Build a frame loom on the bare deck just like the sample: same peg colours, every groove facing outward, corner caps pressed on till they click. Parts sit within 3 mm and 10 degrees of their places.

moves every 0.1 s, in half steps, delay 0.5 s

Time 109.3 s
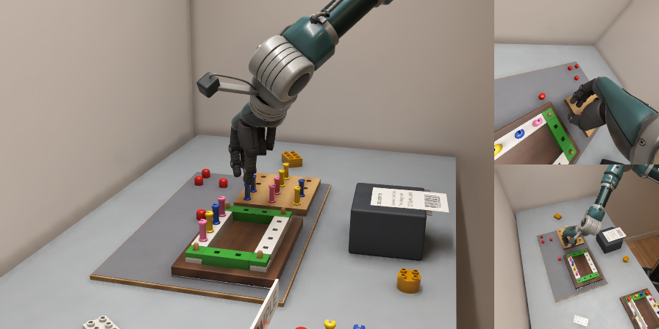C519 R501587498495600501482498598018t515531624i524563625m506564625r490540566l478539560e574492491

R536504570501554497500
R521514539501532497500
R511524515
R503522501
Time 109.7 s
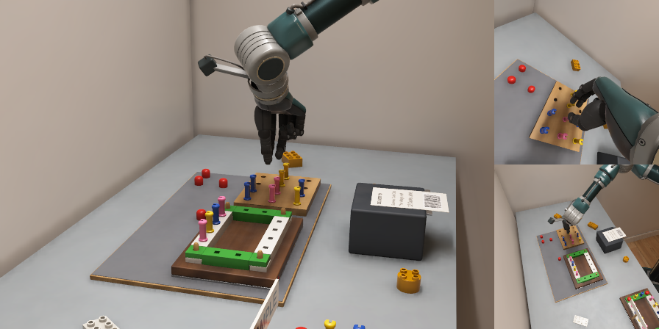C519 R512587522498600500543501590018t515531624i524563625m506564625r490540566l478539560e574494492

hold
hold
hold
hold
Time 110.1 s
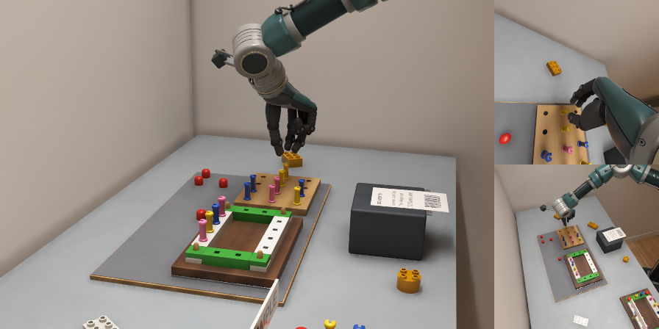C519 R518589535500600500571500570018t515531624i524563625m506564625r490540566l478539560e570500491

hold
R503498497
hold
hold
R501500497500502500500
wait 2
R501508497
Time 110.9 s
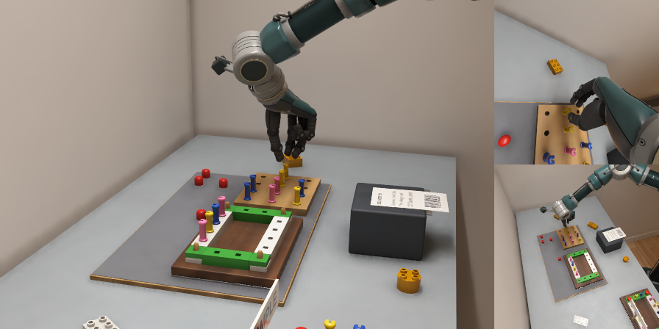C519 R518591535500600500571500571018t515531624i524563625m506564625r490540566l478539560e569501491

R501520497
R501530497
R502530499
R502520499
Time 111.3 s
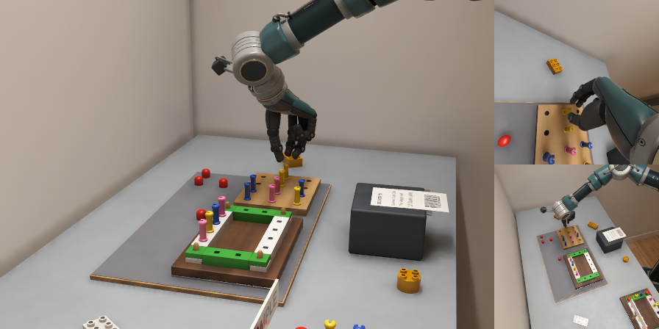C519 R518591535500600500571500570018t515531624i524563625m506564625r490540566l478539560e569502491

hold
hold
hold
hold
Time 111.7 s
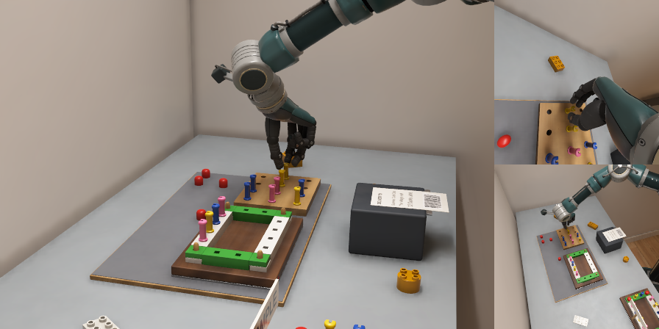C519 R518596535500600500571500570018t515531624i524563625m506564625r490540566l478539560e567503490

Rt500505500i500495500m500495500
hold
Rt500505500i499494500m500495500
Rt500505500i499494500m500495500
Rt500504500i500494500m500495500
Rt500505500i500494500m500495500
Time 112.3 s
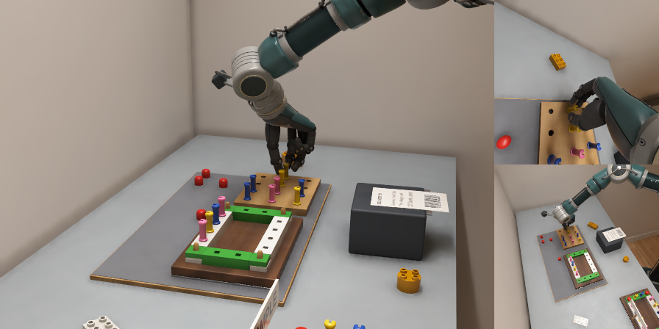C519 R518598535500600500571500570017t515531624i524563626m506563625r490540566l478539560e566505490

R501494497t500501499i500498499m500499499
R501478497t500506498i499497498m500498498l501501499
R501456497t501509496i499496497m500496497r500500497l501500497
R503432497500498500500m500496498l501500497
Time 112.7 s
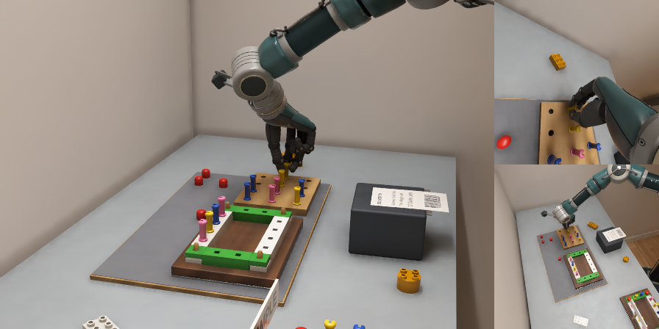C519 R518598535500600500571500570004t515537625i524556626m506556626r490540566l478539560e566505490

R499424487500492500500i499496499r500500497l501500497
R493436468501476502500t500507498r500500497l501500497
R482460442503454501500r500500497
R470482413503428501500r500500497l500500498
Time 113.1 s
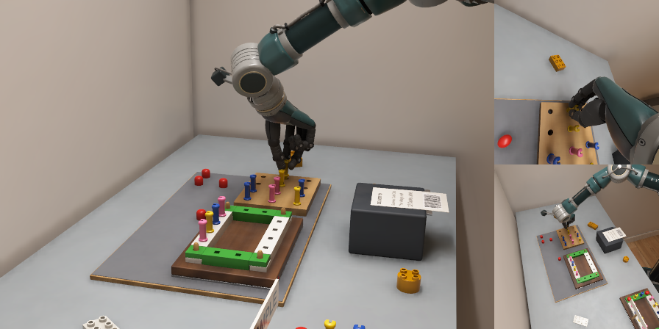C519 R518595535500600500571500570000t515538624i524553625m506555625r490540566l479539559e567504490

R460496389503410501500
R457500377503402501500r499501497l500501498
R457500375504400500500e513488501
R457500377504400500500
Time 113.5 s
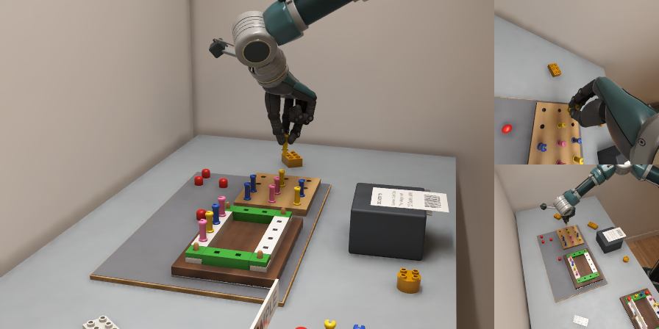C519 R517582531500600501563500578000t515540624i524552625m506555625r491540561l480539555e573496492

R460500384504406500500r500501499l500501499
R469500405504422498500
R479506433502444499500
R489522463500470500500r500502499l500501499
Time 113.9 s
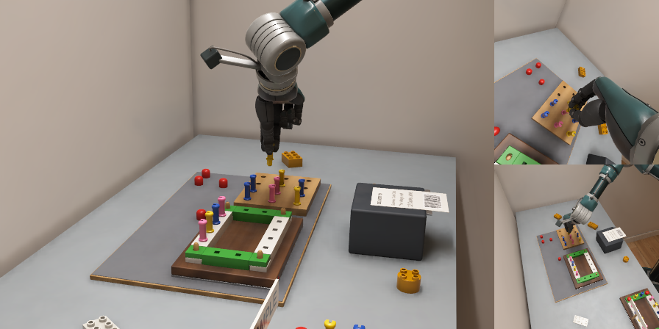C519 R507581506498600503496497600000t515540624i524552625m506555625r490540558l479540552e579488491

R496534486498488501500
R500536496
R502528499
R502514499
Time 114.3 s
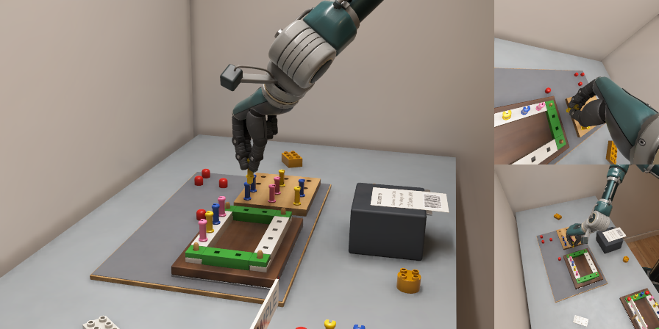C519 R501581487497600505446494584000t515540624i524552625m506555625r490541557l479541552e579487491

R502504499
hold
hold
R502500499502496499500
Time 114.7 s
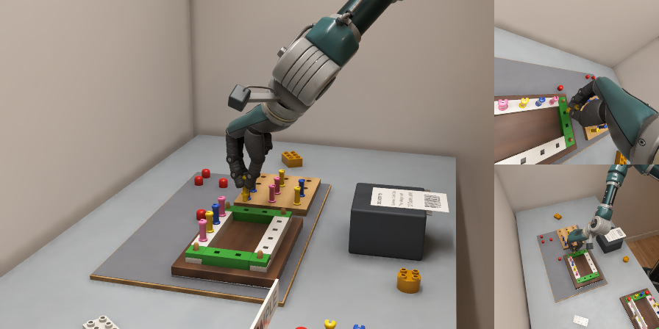C519 R500587484497600504439495579000t515540624i524552625m506555625r490543556l478542551e577489491

R501502497501486497500
R503504497503480497500
R504504498503482497500
R502506499501490497500
R503508501500496500500
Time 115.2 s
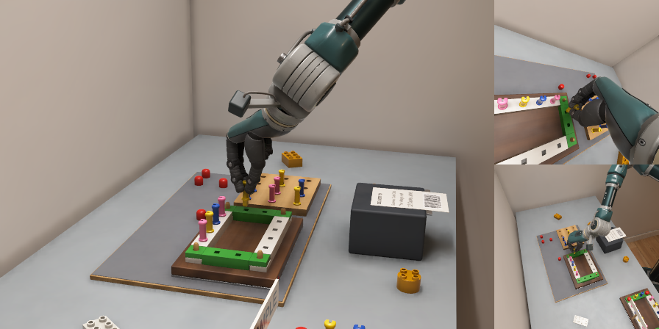C519 R500589484497600504439495579000t515540624i524552625m506555625r490543556l478542551e576490491

R502510499
R501510497
R501510497
R502512499
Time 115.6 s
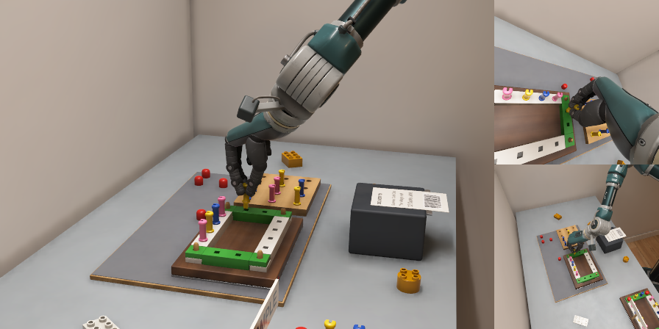C519 R500590484499600506430495571000t515540624i524552625m506555625r490543556l478542551e576489491

R502510499
hold
hold
Rt500505499
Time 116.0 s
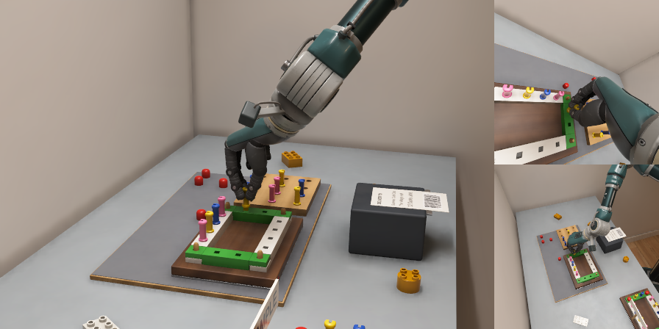C519 R500592484498600505429495570000t515540624i524552625m506555625r490543556l478542551e576490491

Rt500502499i499499499m500498499
Rt500499500i500501500m500501500
hold
Rt500498500i500502500m500502500
Rt500498500i500503500m500503500
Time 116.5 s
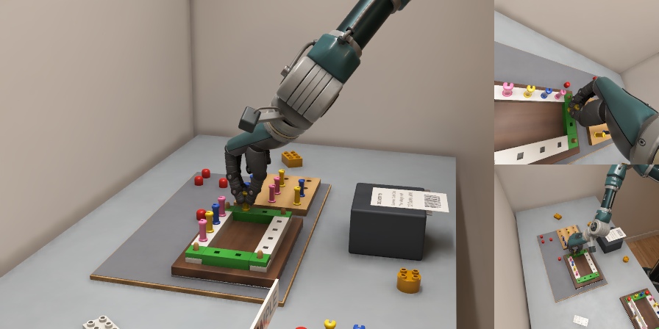C519 R500593484498600505429495571000t515540624i524552625m506555625r490543556l478542551e575491491

Rt500495500i500505500m500505500
Rt500494500i501511500m500508500r500498503l500499501
Rt500495500i500509500r500498506l501498505
Ri500504500m500503500r500499504l500498504
Rt500498500r500500502l500500504
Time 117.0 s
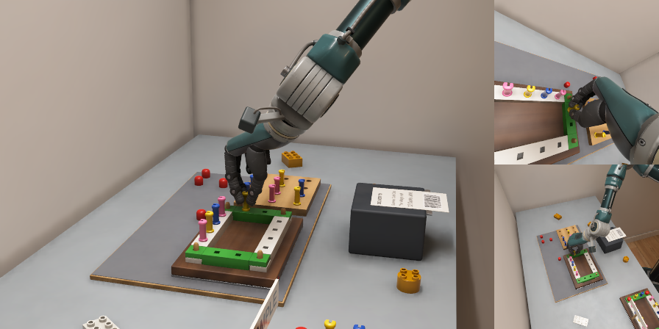C519 R500593484498600505429495571003t515537624i524555625m506557625r490543556l478542551e575491491

R503492501r500500502l500499504
R502486504l501499504
R502474504r500500502
R502466506r500500502
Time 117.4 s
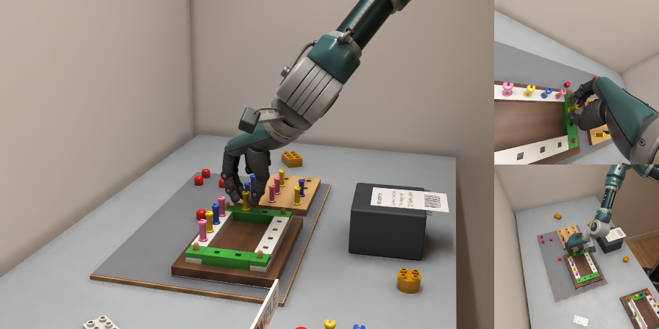C519 R500594484498600505429495571017t515532624i524564625m506564625r490541560l479540554e575491491

R504470524499500498500r500500502
R505484548497500499500r500500502
R509496579496500500500
R510498602496500500500
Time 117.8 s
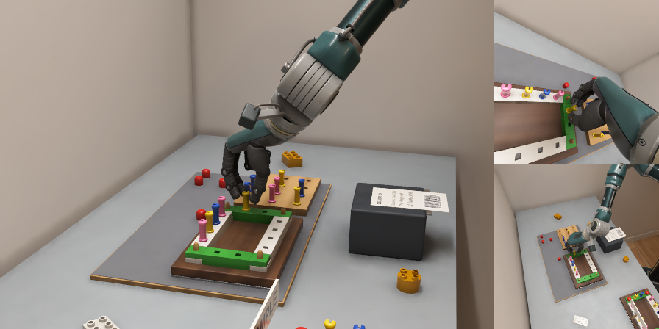C519 R500591485498600505429495571018t515530624i524563625m506564625r490541563l479539559e576490491

R512498612495502498500
R512498606
R510500580497500499500
R506504552
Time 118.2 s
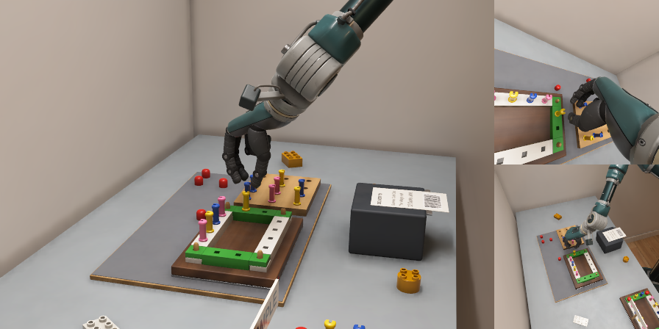C519 R501587494499600504429497571018t515530624i524563625m506564625r490541565l479539559e580485491

R504516524
R500524506
R502520499
R501508497
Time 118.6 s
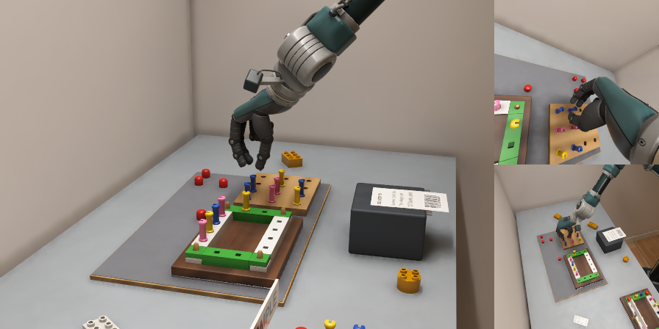C519 R503587513500600501430499571018t515530624i524563625m506564625r490541565l479539559e582483491

hold
hold
R500512496
R500524494
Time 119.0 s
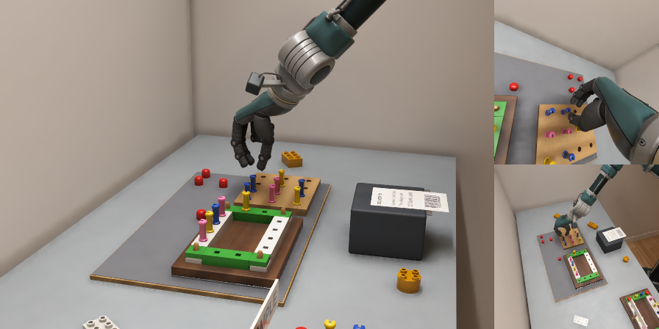C519 R503591519500600500429500571018t515530624i524563625m506564625r490541565l479539559e581485491

R500532496
R501530497
R503518497
R503506497
hold
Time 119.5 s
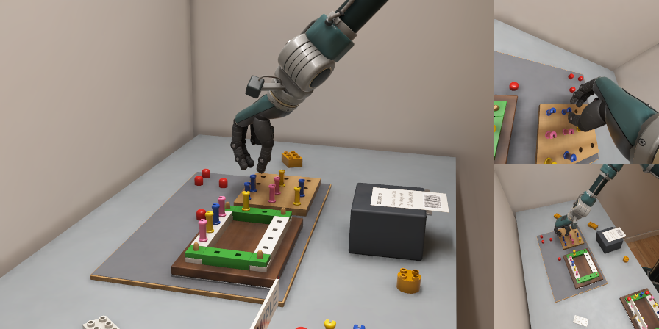C519 R503593518500600500430500571018t515530624i524563625m506564625r490541565l479539559e579487492

hold
Rt500501500i500498500m500498500
Rt500504500i500496500m500496500
Ri500496500
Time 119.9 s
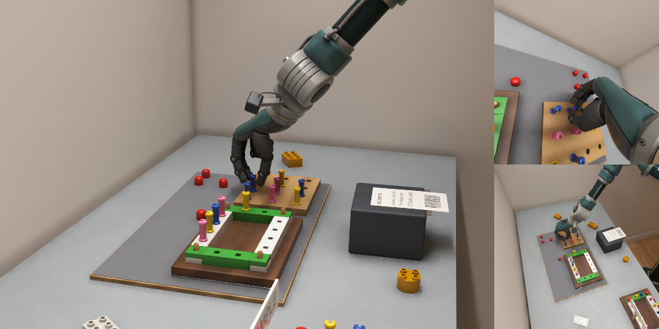C519 R503598518500600500430500571018t515530624i524563625m506564625r490541565l479539559e578490492

Ri500495500m500496500
Rt500503500i500495500m500496500
Rt500503500i499495500m500496500
Rt500503500i499495500m500496500
Rt500503500i500495500m500496500
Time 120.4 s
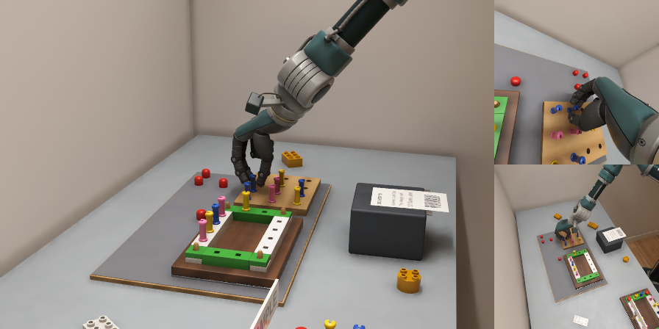C519 R503598518500600500430500571015t515532624i524561625m506562625r490541565l479539559e578490492

Rt500499500m500498500
Rt500504499i499498499
Rt501509497i499498498m500498498r500500497l500500498
Rl501500497
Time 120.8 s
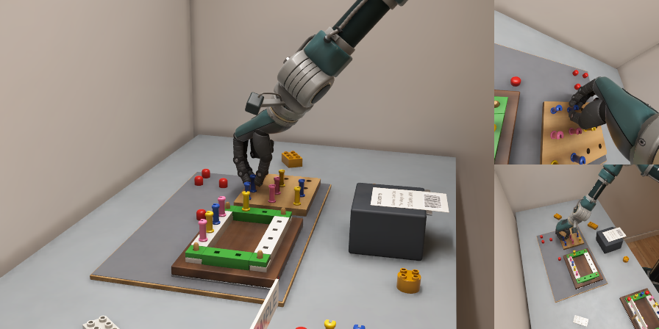C519 R503598518500600501430500571006t515536624i524555625m506557625r490541565l479539559e578490492

R501496497t501509498i499496499m500497499
R501484497t501507498r500500497l501501497
R501466497t500505499
R503440497t500504499i499496499m500498499r499500497l500500498
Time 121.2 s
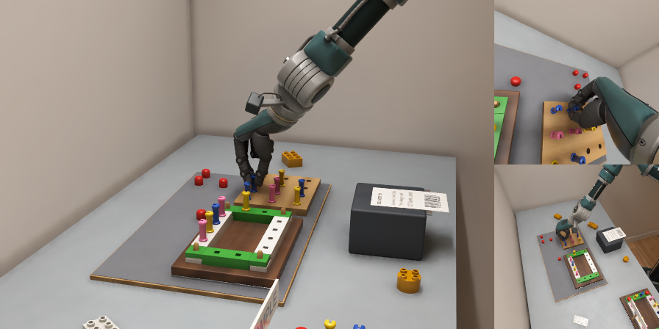C519 R503598518500600501430500571003t515535624i524552626m506555625r490541565l479539559e578490492

R504424494498496501500r499501498l500501498
R505432485498482501500
R505454476500466500500r500501499l500501499
R504478472500460500500
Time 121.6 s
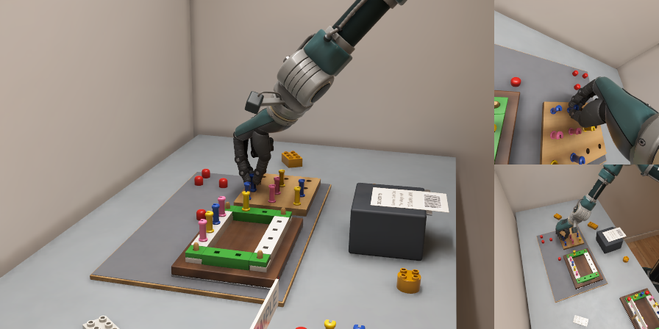C519 R503597518500600501429500571000t516539624i524553626m506555625r491541562l479539556e579489492

R504494472498460501500
R506502472498462501500e492490492
R507500471498464501500e506504504
R506498472498464501500
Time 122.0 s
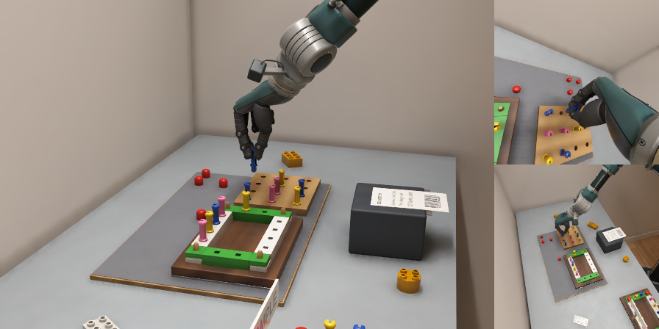C519 R503584517500600500426500568001t515538624i524553626m506555625r490541559l479541553e583480490

R507498469501458502500
R508500466501452502500e575584560
R506500463501448502500e567592552
R505498461499444503500e557600543
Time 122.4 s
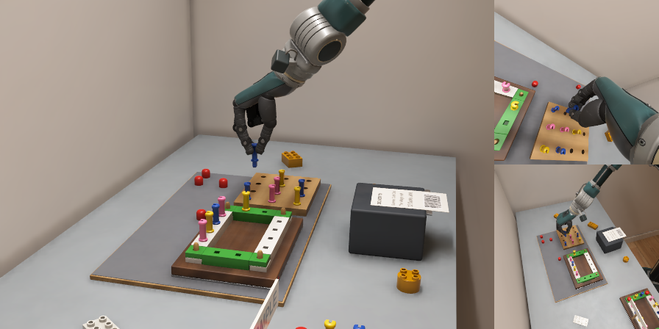C519 R503581512499600500410500544001t515538624i524553626m506555625r490542558l479541553e584476488

R506498452501432502500
R508498447501422502500
R508498440502412504500t501506498i499496498
R508498436502404504500t501507498m500498499r500501499
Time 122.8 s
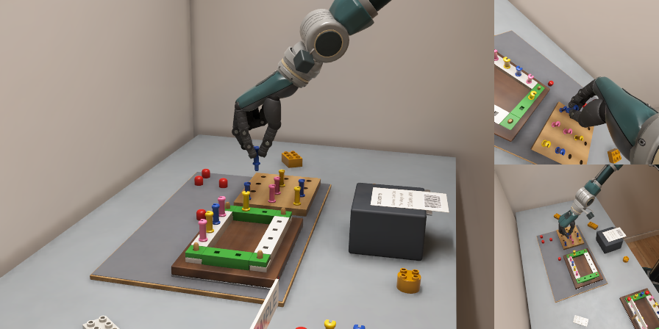C519 R504581506498600499402499518001t515538624i524553626m506555625r490542558l479541553e596484495

R507498439502408504500m500497499l500501499
R506500448502422504500r500501498
R504510464501446502500t500507498i498495499m500496499l500501498
R504524479500470500500i498495498
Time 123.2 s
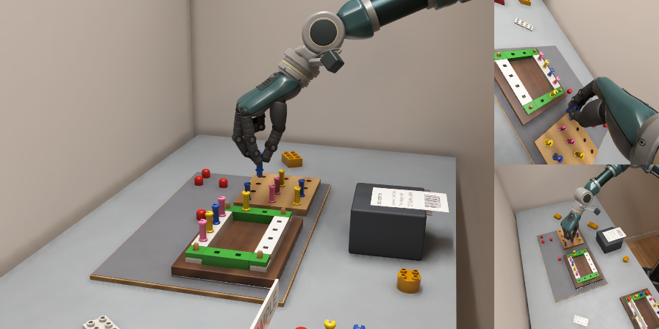C519 R506581497498600498404497472001t515538624i524553626m506555625r490542558l479541553e606505502

R502534490500488500500
R501536497
R499526498
R501512497
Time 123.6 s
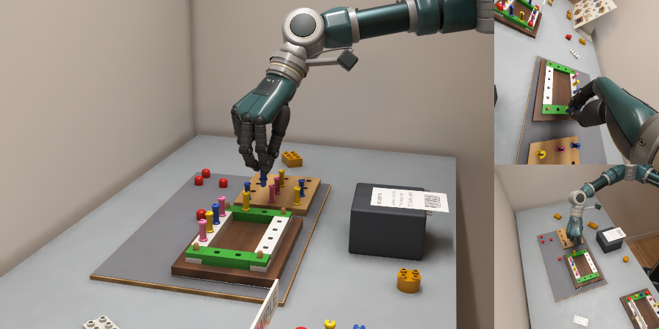C519 R507581486496600497438495422000t516539624i524553625m506554625r490542557l478542552e601519503

hold
hold
hold
R500500500501496502500
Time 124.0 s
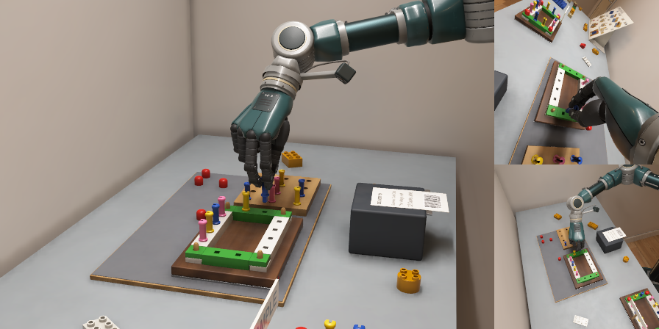C519 R507587483496600496449495414000t516538624i523553625m506554625r490543556l478542551e598522503

R502504499504488505500
R501506497505484507500
R503506497502488506500
R501506497501494502500
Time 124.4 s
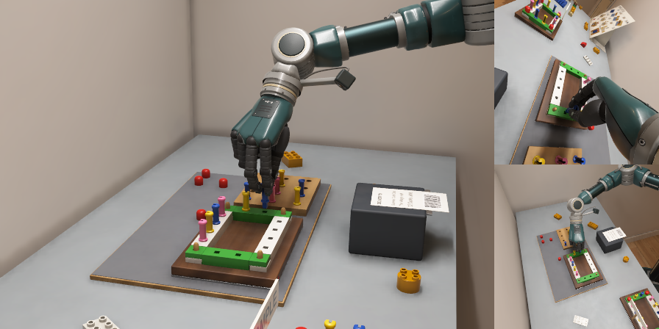C519 R507589483496600496449495414000t516538624i523553625m506554625r490543556l478542551e598522503

R501508497
R501510497
R501512497
R501510497
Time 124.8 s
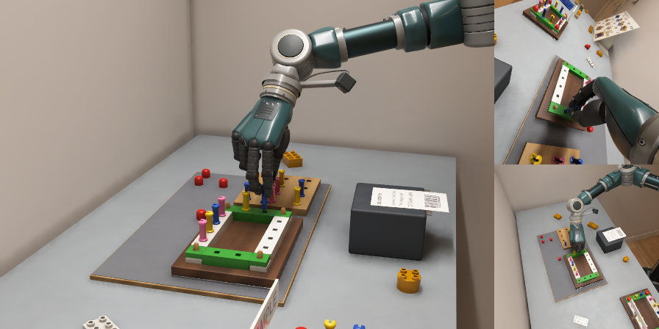C519 R507590483493600498456495410000t516538624i523553625m506554625r490543556l478542551e597523502

R501510497
R501506497
Rt500508497i499496499m500497498
R501500497
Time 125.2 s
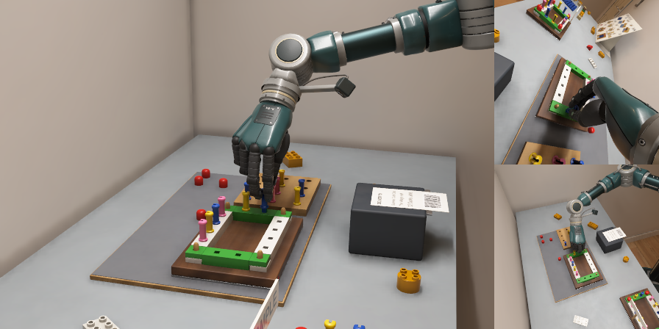C519 R507592483492600498458495409000t516538624i523553625m506554625r490543556l478542551e597524502

hold
Ri499494498
hold
Rt500506498i499496498m500498499
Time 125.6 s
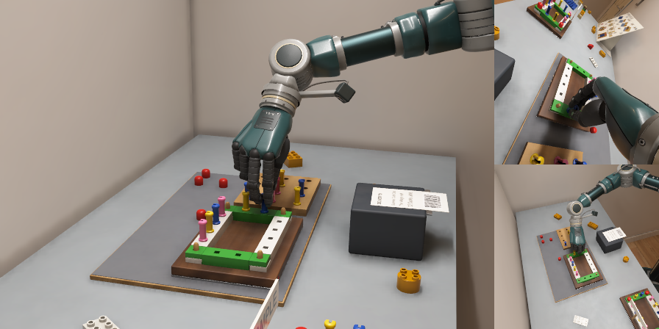C519 R507594483492600498458495410000t516538624i523553625m506554625r490543556l478542551e596524502

Rt500502500i499499500m500499500
Rt500499500i500501500m500501500
Rt500499500i500502500m500501500
Rt500499500i500502500m500502500
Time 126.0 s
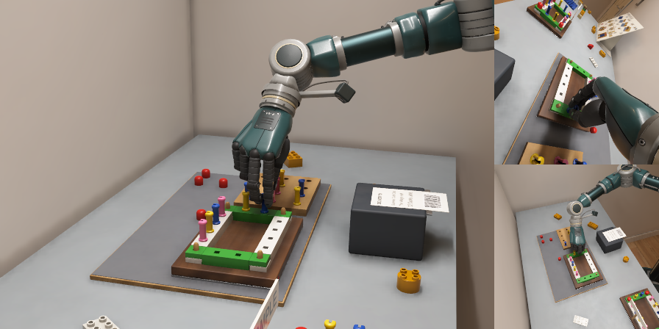C519 R507594483492600498458495410000t516539624i524553626m506554625r490543556l478542551e596524502

Rt500498500i500503500m500503500
Rt500494500i501508500m500507500r500499501l500499501
Rt500493500i500509500m500507500r500499504
Rt499496500i499506500l501498505
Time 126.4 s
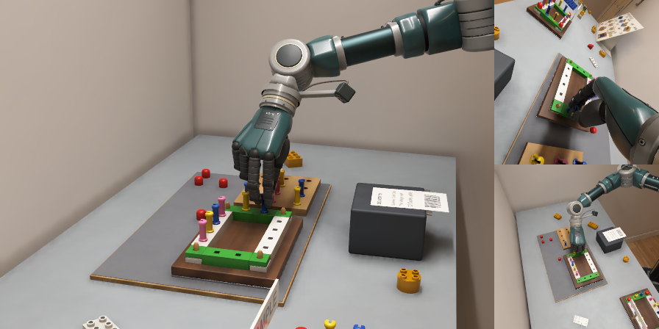C519 R507594483492600498458495410002t516537624i524554626m507555625r490543556l478542551e596524502

Ri499502500r500499507l500499503
R502496499l501499506
R502482499r500499504
R502468499500502500500
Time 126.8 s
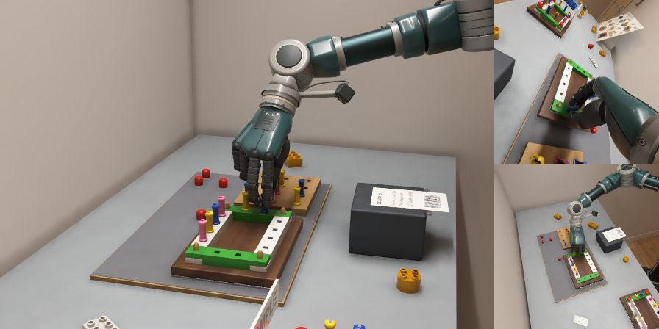C519 R507594483492600498458495410012t516533624i524559626m507560625r490542557l478541551e596525502

R502466506500512500500r500500501
R505476517499526498500l500500501
R509488542497554497500
R513494562496580495500
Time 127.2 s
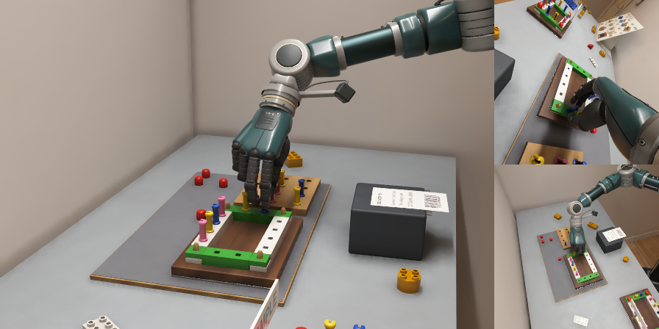C519 R507593483492600498458495410018t515530624i523563626m507563625r490541564l479540557e596524502

R517498577497598493500
R518498579498604494500e536418498
R516500574498596496500e510402492
R514500564500584496500
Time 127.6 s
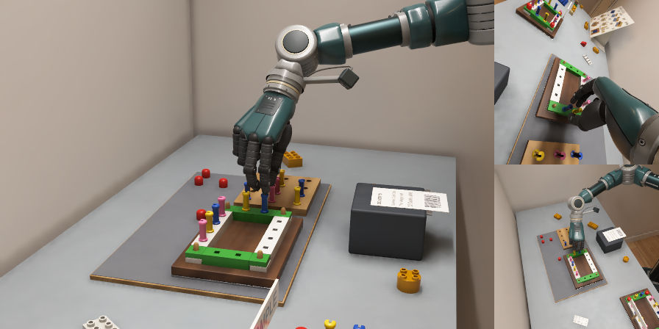C519 R508588486493600498446495416018t515530624i523563626m507563625r490540566l479539559e599522503

R510502554500574496500
R508504544501564497500
R506508536501552497500e416420459
R506520519501530497500e435464473
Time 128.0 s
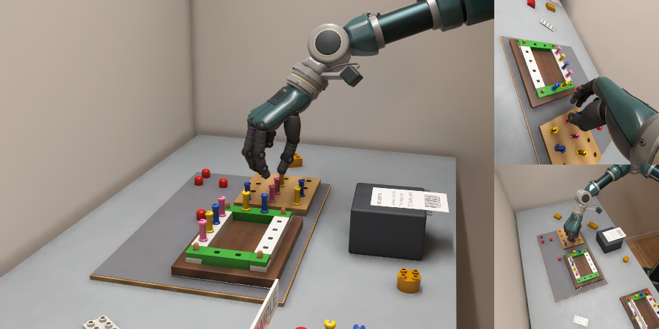C519 R511587502497600499405497469018t515530624i523563626m507563625r490540566l479539559e610512503

R502526506500512500500e459498489
R502518499
hold
hold
